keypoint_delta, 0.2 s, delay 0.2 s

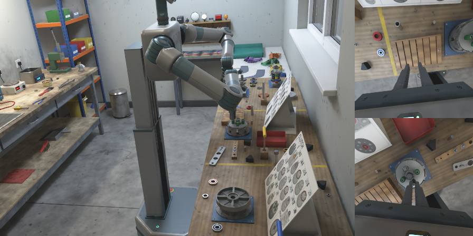R 253 842 1877, 0 100 1, -75 0 -66, 9. L 261 824 2123, 0 100 0, -19 0 -98, 29. Base. Camera 953, -4 40 92, 100 10 0

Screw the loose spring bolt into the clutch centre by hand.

R501501500510500509489500490 L500500500 B500500500
